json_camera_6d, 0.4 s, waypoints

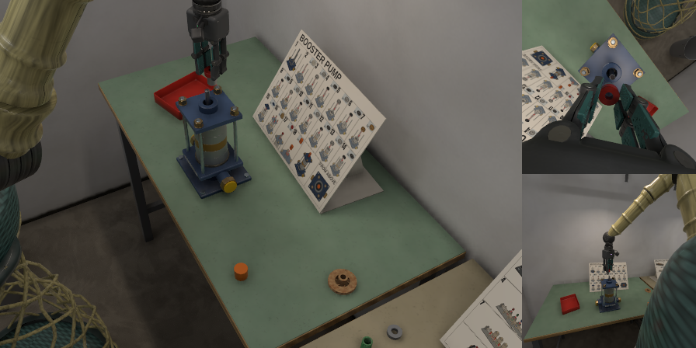R -117 -253 1343, -1 71 71, -85 -37 36, 30. Base. Camera 1112, 0 -70 -71
{"arm": {"position": [-0.117, -0.253, 1.343], "rotation": [-0.522, 0.602, -0.604, -0.853, -0.375, 0.363], "gripper": 0.030}, "base": [0.000, 0.000, 0.000]}

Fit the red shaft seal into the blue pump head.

{"arm": {"position": [-0.128, -0.241, 1.334], "rotation": [-0.522, 0.602, -0.605, -0.853, -0.375, 0.363], "gripper": 0.022}, "base": [0.000, 0.000, 0.000]}
